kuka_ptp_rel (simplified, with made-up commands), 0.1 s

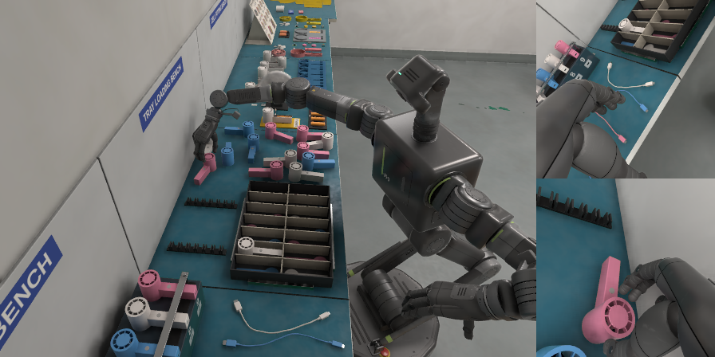R joints 100 60 -98 47 126 -63 -58, 598 -506 854, 0 0 -100, 80 60 0, 56, tips 15 11 125, 24 83 126, 7 82 126, -10 41 66, -21 39 60. L joints 113 107 -70 112 125 -94 -36, 276 440 1030, 0 0 -100, -62 78 0, 96, tips 15 12 123, 21 -106 124, 4 -106 125, -13 -107 122, -28 -104 102. Torso joints 198. Base. Camera 727 725 1736, -23 -74 -64, -96 29 0

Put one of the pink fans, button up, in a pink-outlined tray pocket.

R: PTP_REL {A1 -0.53, A2 0.01, A3 0.15, A4 0.14, A5 0.07, A6 0.44, A7 -0.12}
R: GRIP(48.8)
R: SET_thumb({thumb_x 0.1, thumb_y 2.3, thumb_z 0.0})
R: SET_index({index_x 0.0, index_y -2.9, index_z 0.0})
R: SET_middle({middle_x 0.0, middle_y -4.6, middle_z 0.1})
